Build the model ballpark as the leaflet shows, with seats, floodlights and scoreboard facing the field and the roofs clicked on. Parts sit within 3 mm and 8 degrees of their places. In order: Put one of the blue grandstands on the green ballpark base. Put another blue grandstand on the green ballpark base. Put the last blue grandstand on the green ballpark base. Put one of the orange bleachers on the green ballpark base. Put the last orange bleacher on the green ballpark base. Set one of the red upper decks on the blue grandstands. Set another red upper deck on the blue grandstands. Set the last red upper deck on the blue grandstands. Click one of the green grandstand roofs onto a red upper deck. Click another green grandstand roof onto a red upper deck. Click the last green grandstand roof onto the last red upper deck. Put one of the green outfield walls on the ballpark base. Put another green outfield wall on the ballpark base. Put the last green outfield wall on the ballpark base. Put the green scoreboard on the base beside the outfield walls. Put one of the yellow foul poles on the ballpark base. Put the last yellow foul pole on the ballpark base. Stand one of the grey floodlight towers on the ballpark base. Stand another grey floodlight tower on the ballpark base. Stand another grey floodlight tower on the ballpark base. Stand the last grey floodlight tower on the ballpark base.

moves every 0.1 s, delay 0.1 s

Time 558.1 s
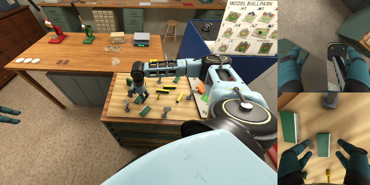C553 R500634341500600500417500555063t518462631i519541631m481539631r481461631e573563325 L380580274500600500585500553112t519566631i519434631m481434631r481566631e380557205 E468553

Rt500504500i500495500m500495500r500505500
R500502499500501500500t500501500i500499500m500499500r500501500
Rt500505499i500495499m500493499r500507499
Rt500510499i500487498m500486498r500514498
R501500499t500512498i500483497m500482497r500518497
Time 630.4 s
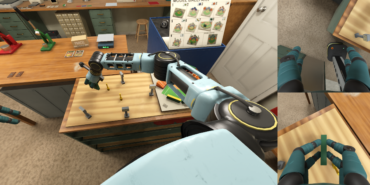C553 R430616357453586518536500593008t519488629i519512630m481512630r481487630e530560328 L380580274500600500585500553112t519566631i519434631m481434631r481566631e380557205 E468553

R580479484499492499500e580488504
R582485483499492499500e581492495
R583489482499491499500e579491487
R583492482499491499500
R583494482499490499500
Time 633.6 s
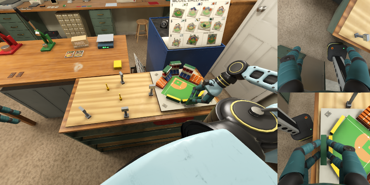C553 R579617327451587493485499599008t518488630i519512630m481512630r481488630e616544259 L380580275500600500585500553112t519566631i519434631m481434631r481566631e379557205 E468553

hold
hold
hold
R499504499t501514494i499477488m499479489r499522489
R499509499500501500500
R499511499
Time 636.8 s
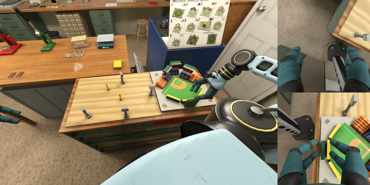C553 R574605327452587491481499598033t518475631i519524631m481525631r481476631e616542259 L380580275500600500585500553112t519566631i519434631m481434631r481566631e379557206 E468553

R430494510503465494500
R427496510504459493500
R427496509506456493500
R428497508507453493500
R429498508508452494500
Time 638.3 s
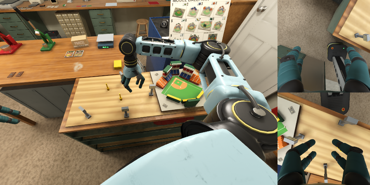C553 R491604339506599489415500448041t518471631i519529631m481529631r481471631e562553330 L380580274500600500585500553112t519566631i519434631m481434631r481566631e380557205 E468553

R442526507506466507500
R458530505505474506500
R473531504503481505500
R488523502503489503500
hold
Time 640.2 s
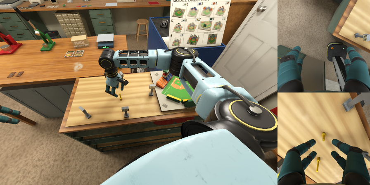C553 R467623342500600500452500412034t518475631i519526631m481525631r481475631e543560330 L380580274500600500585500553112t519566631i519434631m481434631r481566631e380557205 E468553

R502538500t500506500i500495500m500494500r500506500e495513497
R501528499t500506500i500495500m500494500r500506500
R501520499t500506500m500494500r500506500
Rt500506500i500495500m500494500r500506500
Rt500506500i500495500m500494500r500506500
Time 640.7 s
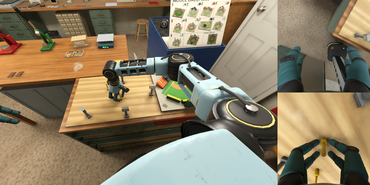C553 R467634342500600500452500412021t518483631i519520631m481518631r481482631e542564329 L380580274500600500585500553112t519566631i519434631m481434631r481566631e380557205 E468553

Rt500506500m500494500r500506500
Rt500506500i500495500m500494500r500506500
Rt500501500i500501500m500494500r500506500
Rm500494500r500506500
Rm500494500r500506500
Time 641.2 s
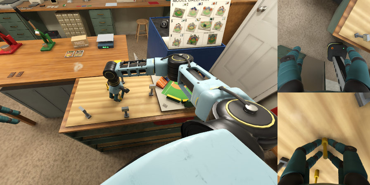C553 R467635342500600500452500412014t518488632i519518631m481510631r481490631e542565329 L380580274500600500585500553112t519566631i519434631m481434631r481566631e380557205 E468553

Rt500503499i500497499m500498499r500502499
Rt500507498i500491498m500495497r500505497
Rt500508497i500490497m500493496r500507496
Ri500490497
hold
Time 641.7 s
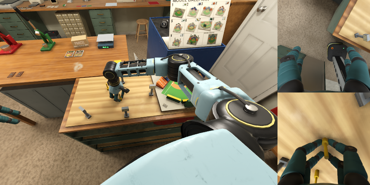C553 R467635342500600500452500412011t518490631i519517631m481506630r481494630e542565329 L380580274500600500585500553112t519566631i519434631m481434631r481566631e380557205 E468553

R502492499
R502479500
R505461500500499500500
R511445500500497500500
R522437501500496499500
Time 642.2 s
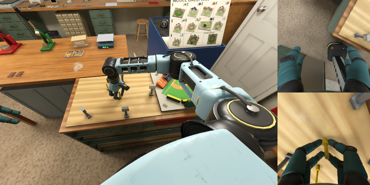C553 R468627342500600500452500412011t518490631i519517631m481506630r481494630e543563329 L380580274500600500585500553112t519566631i519434631m481434631r481566631e380557205 E468553

R534435503500495499500
R547440504500494499500e544475500
R559449505499493500500e552477496
R569460506499493499500
R575471506499493499500
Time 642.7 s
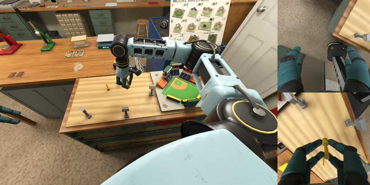C553 R485603344499600501459500409011t518490631i519517631m481506630r481494630e558553330 L380581274500600500585500553112t519566631i519434631m481434631r481566631e380557205 E468553

R578480507499493499500
R580487507499492499500
R581495507499492499500
R580502506500493499500
R572518505500494499500
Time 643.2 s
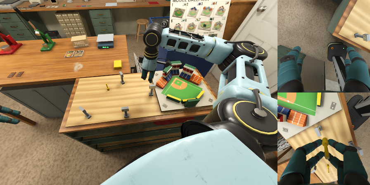C553 R516596347499600500469500405011t518490631i519517631m481506630r481494630e585549320 L380580274500600500585500553112t519566631i519434631m481434631r481566631e380557205 E468553

R559538504500494499500
R542554503500494499500
R527561502500495499500
R515557500
R507548499500498499500
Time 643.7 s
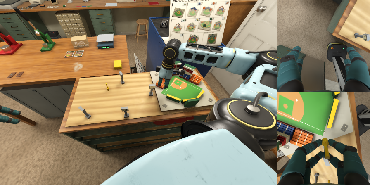C553 R536614349500600500477500403011t518490631i519517631m481506630r481494630e600550307 L380580275500600500585500553112t519566631i519434631m481434631r481566631e379557205 E468553

R503534498
R501519498
hold
R500502499
hold
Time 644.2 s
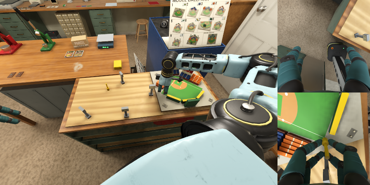C553 R537626349500600500478500402011t518490631i519517631m481506630r481494630e599552308 L380580275500600500585500553112t519566631i519434631m481434631r481566631e380557205 E468553

hold
hold
hold
R499499499
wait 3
Rt500505498i500490496
hold
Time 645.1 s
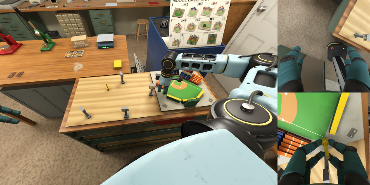C553 R537626349500600500478500402011t518490631i519517631m481506630r481494630e599552308 L380580275500600500585500553112t519566631i519434631m481434631r481566631e380557205 E468553

hold
R500504499499500500500
R501508499497500500500
R501510499
R501509499
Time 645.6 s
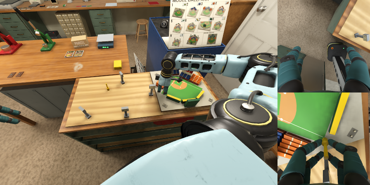C553 R537627349500600498478499402011t518490631i519517631m481506630r481494630e599552309 L380580275500600500585500553112t519566631i519434631m481434631r481566631e380557205 E468553

R500508499
R500508499
hold
hold
hold
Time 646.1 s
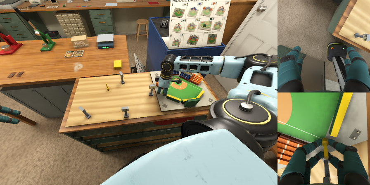C553 R537631349500600497478497402011t518490631i519517631m481506630r481494630e598553309 L380580275500600500585500553112t519566631i519434631m481434631r481566631e380557205 E468553

hold
R500499499t500503500i500495499m500497499r500503499
R500498499t500501500i500501500m500499500r500499500
R500497499t500498500i500502500m500502500r500498500
R500494499t500496499i500504500m500504500r500496500
R500483499t500489499i500510500m500513500r500487500
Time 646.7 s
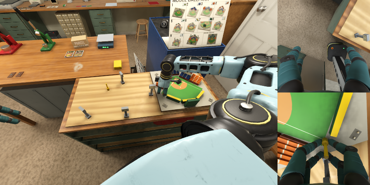C553 R537630349500600497478497402014t518489632i519519631m481507631r481492631e598553309 L380580275500600500585500553112t519566631i519434631m481434631r481566631e380557205 E468553

R500469499t500483500i500516500m500520501r500480501
R495452500500502501500i500511500m500518500r500483500
R487441501500504501500t500492500i500503500r500489500
R469444504501507502500i500498500
R450455507501510503500i500497500m500502500e472498528
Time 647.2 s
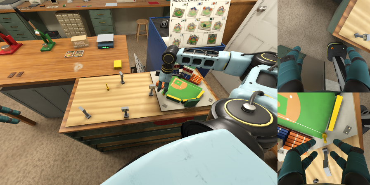C553 R534614349499600498476498403043t518472631i519531631m481527631r481473631e598550309 L380580275500600500585500553112t519566631i519434631m481434631r481566631e379557205 E468553

R435471510501512504500r500499500e458500537
R426484511502514504500r500499500e451501538
R422493511503515505500
R421498510504516505500
R421500510504517506500
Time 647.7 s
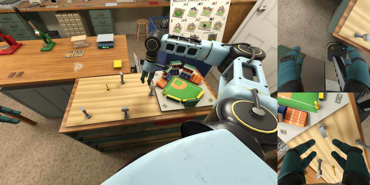C553 R510605353495600500460498408041t518471631i519529631m481528631r481472631e583551321 L380580275500600500585500553112t519566631i519434631m481434631r481566631e380557205 E468553

R421502510504517506500
R421503510505517505500
R420505510505517505500e431503511
R420508510505516505500e428502505
R422510511505515505500
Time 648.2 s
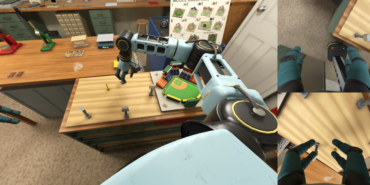C553 R478606358490599507440499420041t518471631i519529631m481528631r481472631e556553330 L380580274500600500585500553112t519566631i519434631m481434631r481566631e380557205 E468553

R427514510505513504500
R436519508505511503500
R451524506504508503500
R466525504503506503500
R482519502
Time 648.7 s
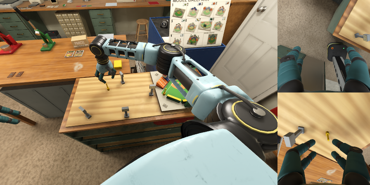C553 R449612363488598513427500432041t518471631i519529631m481528631r481472631e528555328 L380580274500600500585500553112t519566631i519434631m481434631r481566631e380557205 E468553

R493511501
hold
hold
hold
hold
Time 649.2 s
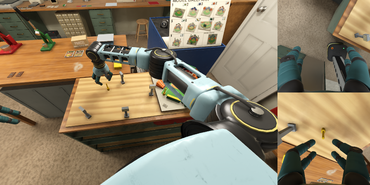C553 R444617364486598515425500434041t518471631i519529631m481528631r481472631e522558325 L380580274500600500585500553112t519566631i519434631m481434631r481566631e380557205 E468553

hold
hold
R503500499
hold
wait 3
R501518500t500505500i500495500m500495500r500505500
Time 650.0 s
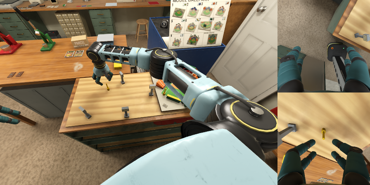C553 R444617364486598515425500434041t518471631i519529631m481528631r481472631e523558326 L380580274500600500585500553112t519566631i519434631m481434631r481566631e380557205 E468553

R501535500
R501543499t500505500i500495500m500495500r500505500
R502538499501500500500t500505500i500495500m500495500r500505500
R502528499t500505500i500495500m500495500r500505500
R502519499t500505500i500495500m500495500r500505500
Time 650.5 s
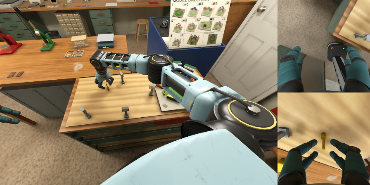C553 R444629364487598515425500434030t518477631i519524631m481523631r481477631e521563324 L380580274500600500585500553112t519566631i519434631m481434631r481566631e380557205 E468553

R502511499t500505500i500495500m500495500r500505500
Rt500505500i500495500m500495500r500505500
Rt500505500i500495500m500495500r500505500
Rt500505500i500495500m500495500r500505500
Rt500505500i500495500m500495500r500505500
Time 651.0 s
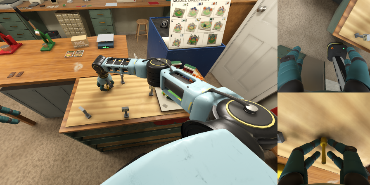C553 R444634364487598516425500434015t518485631i519517631m481516631r481484631e520566323 L380580274500600500585500553112t519566631i519434631m481434631r481566631e380557205 E468553

Rt501500500i500499500m500495500r500505500
Rm500495500r500505500
Rt500499499m500495500r500505500
Rm500495500r500505500
Rm500495500r500505500
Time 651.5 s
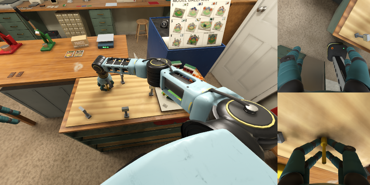C553 R444634364487598516425500434014t519486631i519516632m481509631r481491631e520566323 L380580274500600500585500553112t519566631i519434631m481434631r481566631e380557205 E468553

Rt500503499i500495498m500498499r500502499
Rt500506498i500490496m500494496r500507496
Rm500493496
hold
hold
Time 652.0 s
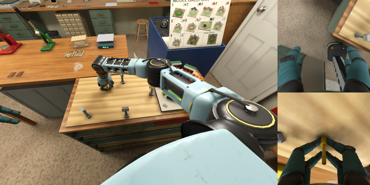C553 R444634364487598516425500434012t519486631i519514631m481506630r481494630e520566323 L380580274500600500585500553112t519566631i519434631m481434631r481566631e380557205 E468553

hold
R502484500500501500500
R505468500500504500500e506483507
R514450499500508500500
R526441498500511500500
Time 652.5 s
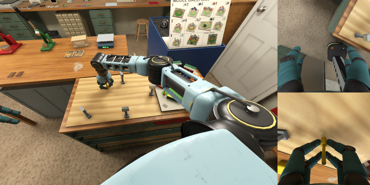C553 R445628364487598516423500436012t519486631i519514631m481506630r481494630e521564324 L380580274500600500585500553112t519566631i519434631m481434631r481566631e380557205 E468553

R544442498499515500500
R560450497499518500500
R573465497499520500500
R579477497499522499500e569489505
R583489496499524499500e571493498
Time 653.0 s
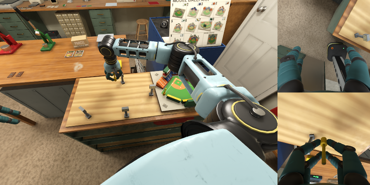C553 R465608363490598519411500455011t519486631i519514631m481506630r481494630e542555331 L380580274500600500585500553112t519566631i519434631m481434631r481566631e380557205 E468553

R584495496499525499500e569495492
R585498496499526499500e568495486
R585500496499527499500
R585501496499528499500
R584501496499528499500
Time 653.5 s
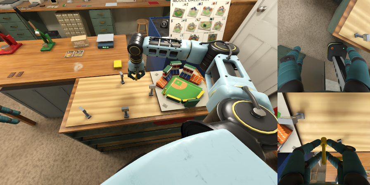C553 R499606362497598522401499490011t519486631i519514631m481506630r481494630e571552327 L380580274500600500585500553112t519566631i519434631m481434631r481566631e380557205 E468553

R584501496499529499500
R584502496499529499500
R584502496499529499500
R584503496499529499500
R584503496499529499500
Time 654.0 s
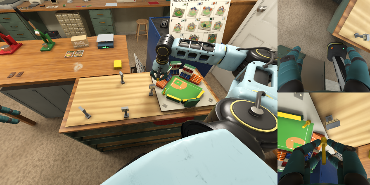C553 R533607361506598520405499530011t519486631i519514631m481506630r481494630e595550313 L380580274500600500585500553112t519566631i519434631m481434631r481566631e380557205 E468553

R584504496499528499500
R584505496500527499500
R584507496500526499500
R583508495500525499500t500506498i499492497e520494460
R583510495500524499500e515498465
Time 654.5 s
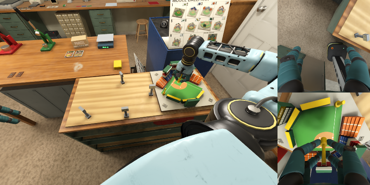C553 R568609360513598516423500564011t519486631i519514631m481506630r481494630e609546294 L380580275500600500585500553112t519566631i519434631m481434631r481566631e379557205 E468553

R582513495500522500500i499492497e511498470
R580516496500521500500i499492497e508497476
R575521496500518499500i499492497e505497483
R566525496500515499500i499492497e503500490
R549528497500511499500i499492497e501502497
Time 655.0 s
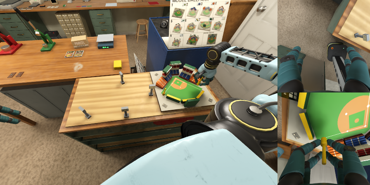C553 R601616358517598511446500584011t519487630i519514631m481506630r481494630e613545281 L380580275500600500585500553112t519566631i519434631m481434631r481566631e379557205 E468553

R532527498501508499500i499492497e499501504
R517520498i499492497e499501504
Ri499492497
R502503499i498492497
Ri498492497
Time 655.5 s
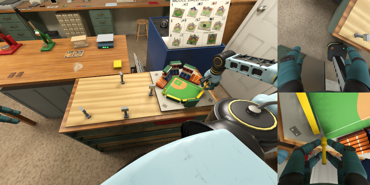C553 R612625358518598509453500589011t519487630i519514631m481506630r481494630e614545281 L380580275500600500585500553112t519566631i519434631m481434631r481566631e379557205 E468553

Ri498492497
Ri498492497
Ri498492497
Ri498492497
R498499499i498492497
Ri498492497
Ri498492497
Ri498492497
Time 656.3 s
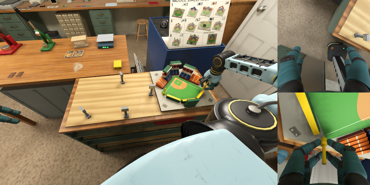C553 R612625358519598510453500588011t519487630i519514631m481506630r481494630e614545281 L380580275500600500585500553112t519566631i519434631m481434631r481566631e379557205 E468553

Ri498492497
Ri498492497
Ri498492497
R499501498i498492497
R499505498i498492497
R499509498i498492497
R500509499i498492497
R500508499i498492497
R500507499i498492497
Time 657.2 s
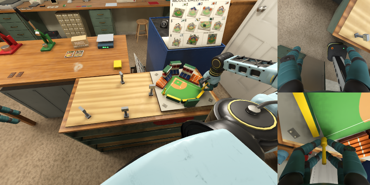C553 R611628357519598510454500589011t519487630i519514631m481506630r481494630e613545282 L380580275500600500585500553112t519566631i519434631m481434631r481566631e379557205 E468553

R500506499i498492497
R500504499i498492497
Ri498492497
Ri498492497
Ri498492497
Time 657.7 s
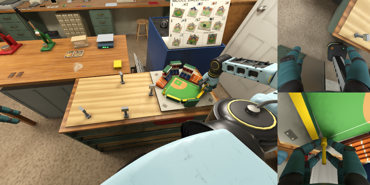C553 R611630358518598510453500589011t519487630i519514631m481506630r481494630e613546283 L380580275500600500585500553112t519566631i519434631m481434631r481566631e379557205 E468553

Ri498492497
Rt500504499i498493498m500495498r500505498
Rt500502499i499497499m500498499r500502499
R500498499t500499500i500501500m500501500r500499500
R500497499t500497500i500503500m500503500r500497500
R499494499t500495500i500505500m500505500r500495500
R499483499t500483500i500516499m500519500r500481500
R497470499500498500500t500483500i500517500m500524501r500476501
R484458498501493499500t500487500i500513500
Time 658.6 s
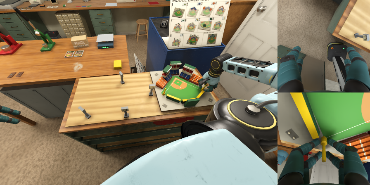C553 R611628357519598510453500589024t519480631i519520631m481512631r481488630e613545282 L380580275500600500585500553112t519566631i519434631m481434631r481566631e379557205 E468553

R469451497501488499500
R450455497501482498500
R436463496501477498500e500500501
R426474496502473497500e498504510
R422481495502470497500r500499500
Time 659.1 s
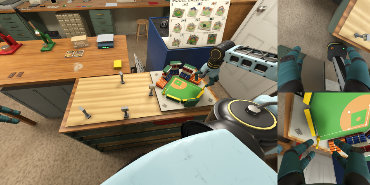C553 R597611357518597514438500579049t519467631i519533631m481532631r481468631e614543279 L380580275500600500585500553112t519566631i519434631m481434631r481566631e379557206 E468553

R421487495503469498500
R420491495503468499500
R420494495503467499500
R419496495503467499500
R419498494503468499500
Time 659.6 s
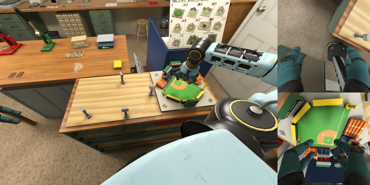C553 R565606356513596525411500545049t519467631i519533631m481532631r481467631e611545288 L380581275500600500585500553112t519566631i519434631m481434631r481566631e379557205 E468553

R419499494503470500500
R423500495503473501500
R429502495503477501500
R441507496502483501500
R455511496502488501500
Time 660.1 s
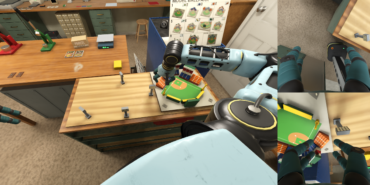C553 R533606355502595533400501505049t519467631i519533631m481532631r481467631e601549306 L380581275500600500585500553112t519566631i519434631m481434631r481566631e380557205 E468553

R472510497501493501500
hold
hold
R499500499
hold
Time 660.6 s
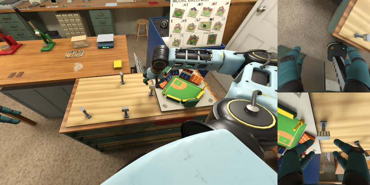C553 R521609354498594534400500494049t519467631i519533631m481532631r481467631e595552313 L380581275500600500585500553112t519566631i519434631m481434631r481566631e380557205 E468553

hold
R501505500
R501511500
R501515500
R501515499
R501513499
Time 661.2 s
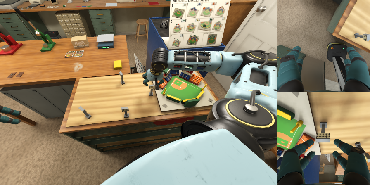C553 R520612354498594534400500494049t519467631i519533631m481532631r481467631e594552313 L380581275500600500585500553112t519566631i519434631m481434631r481566631e380557205 E468553

R500510499
R500505499
hold
hold
hold
hold
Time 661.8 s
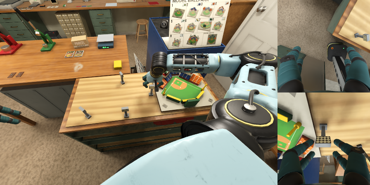C553 R520616354498594534400500494049t519467631i519533631m481532631r481467631e594553313 L380581275500600500585500553112t519566631i519434631m481434631r481566631e380557205 E468553

hold
R502499499
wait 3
R500500499
hold
hold
Rt500512500i500488500m500488500r500512500
hold
